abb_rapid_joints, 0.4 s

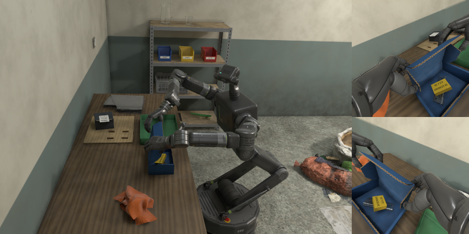R joints 127 15 -104 91 -114 47 -89, 602 103 154, 18 41 -89, 96 14 26, 42, tips 14 18 124, 21 75 125, 4 76 125, -12 76 122, -28 78 109. L joints -50 126 62 69 149 -51 -27, 636 294 154, 3 -45 -89, -85 46 -26, 42, tips 14 -18 124, 21 -75 126, 4 -75 126, -12 -76 122, -27 -78 110. Torso joints 169. Base. Camera 909 1479 967, -27 -85 -46, -96 28 4
T_ROB_R: MoveAbsJ [126.5,14.6,-104.2,90.6,-113.6,46.7,-89.3], vmax, fine, tool0;
T_ROB_R: g_MoveTo 42.1;
T_ROB_R: Set_thumb [14.1,18.4,124.4];
T_ROB_R: Set_index [21.0,75.3,125.3];
T_ROB_R: Set_middle [4.1,75.6,125.4];
T_ROB_R: Set_ring [-12.3,76.1,121.5];
T_ROB_R: Set_little [-28.0,77.6,109.2];
T_ROB_L: MoveAbsJ [-50.3,125.8,61.8,69.1,148.8,-51.5,-27.5], vmax, fine, tool0;
T_ROB_L: g_MoveTo 42.4;
T_ROB_L: Set_thumb [14.4,-17.9,124.1];
T_ROB_L: Set_index [20.9,-75.3,125.7];
T_ROB_L: Set_middle [4.1,-75.3,125.6];
T_ROB_L: Set_ring [-12.3,-76.2,121.6];
T_ROB_L: Set_little [-27.1,-78.2,109.5];
Set_torso [168.7];
Set_base [0.0,0.0,0.0];

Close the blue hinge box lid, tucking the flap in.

T_ROB_R: MoveAbsJ [125.7,14.4,-105.1,97.4,-124.6,49.3,-79.2], vmax, fine, tool0;
T_ROB_R: g_MoveTo 42.4;
T_ROB_R: Set_thumb [15.2,18.4,124.5];
T_ROB_R: Set_middle [4.1,75.4,125.3];
T_ROB_R: Set_ring [-12.4,76.2,121.5];
T_ROB_R: Set_little [-27.9,77.5,109.2];
T_ROB_L: MoveAbsJ [-49.9,119.2,61.3,79.4,146.5,-44.6,-28.5], vmax, fine, tool0;
T_ROB_L: g_MoveTo 41.3;
T_ROB_L: Set_thumb [15.3,-18.8,124.4];
T_ROB_L: Set_index [21.2,-75.2,125.1];
T_ROB_L: Set_ring [-12.4,-76.0,121.6];
T_ROB_L: Set_little [-27.1,-78.5,109.5];
Set_base [0.2,0.1,0.0];
